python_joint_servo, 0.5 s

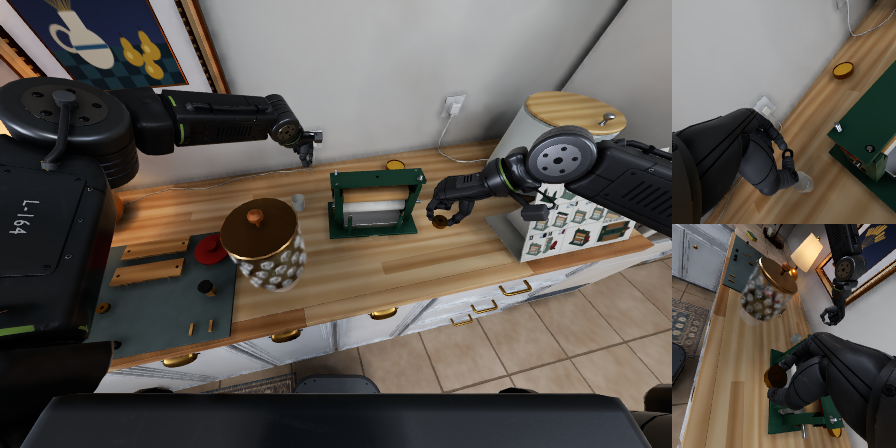R joints 92 76 -88 123 105 -58 -23, 440 -228 290, 0 0 -100, 40 92 0, 13, tips 13 21 104, 13 55 105, 6 38 53, -9 36 47, -18 35 43. L joints 105 20 -122 72 86 -40 54, 688 67 245, -3 -8 -100, -99 14 2, 5, tips 14 -25 91, 15 -48 92, 5 -37 55, -9 -35 49, -18 -34 45. Torso joints 911. Base. Head 0 52. Camera 149 -14 658, 60 1 -80, 0 -100 -1
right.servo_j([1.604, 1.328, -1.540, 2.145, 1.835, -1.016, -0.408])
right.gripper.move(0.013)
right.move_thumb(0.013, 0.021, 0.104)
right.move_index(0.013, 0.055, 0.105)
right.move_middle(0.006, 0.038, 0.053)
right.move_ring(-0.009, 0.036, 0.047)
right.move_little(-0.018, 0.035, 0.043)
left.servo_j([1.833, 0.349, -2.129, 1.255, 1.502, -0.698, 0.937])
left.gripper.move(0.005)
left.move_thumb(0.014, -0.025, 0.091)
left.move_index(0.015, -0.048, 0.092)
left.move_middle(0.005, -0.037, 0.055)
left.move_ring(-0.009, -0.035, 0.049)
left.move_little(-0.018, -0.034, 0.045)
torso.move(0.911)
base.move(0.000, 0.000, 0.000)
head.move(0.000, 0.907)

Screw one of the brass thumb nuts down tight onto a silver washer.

right.servo_j([1.594, 1.330, -1.542, 2.107, 1.861, -1.020, -0.456])
right.gripper.move(0.000)
right.move_thumb(0.015, 0.033, 0.101)
right.move_index(0.014, 0.043, 0.101)
right.move_middle(0.006, 0.038, 0.052)
right.move_little(-0.018, 0.034, 0.044)
left.servo_j([1.815, 0.313, -2.120, 1.203, 1.521, -0.710, 0.914])
left.gripper.move(0.000)
left.move_thumb(0.014, -0.028, 0.089)
left.move_index(0.016, -0.043, 0.090)
base.move(0.015, -0.039, -0.046)
